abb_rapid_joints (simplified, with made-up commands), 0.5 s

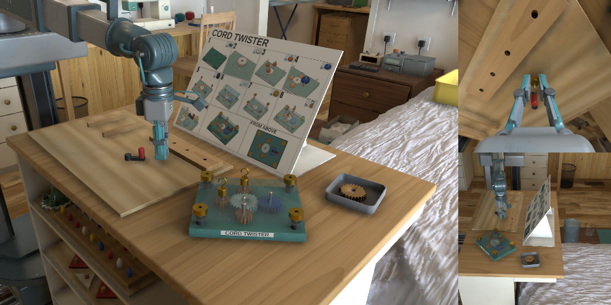R joints -8 81 96 96 0 -81 147, 688 88 35, 0 0 -100, 65 -76 0, 15. Torso joints 675. Base. Camera 1342 -390 430, -61 66 -44, 73 69 2
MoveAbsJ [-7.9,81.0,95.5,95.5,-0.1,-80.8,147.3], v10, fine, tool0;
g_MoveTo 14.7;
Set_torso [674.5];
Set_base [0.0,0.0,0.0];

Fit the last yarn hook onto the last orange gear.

MoveAbsJ [-5.8,86.5,134.4,134.4,0.0,-86.2,145.8], v400, fine, tool0;
g_MoveTo 0.0;
Set_base [0.0,-0.2,0.0];
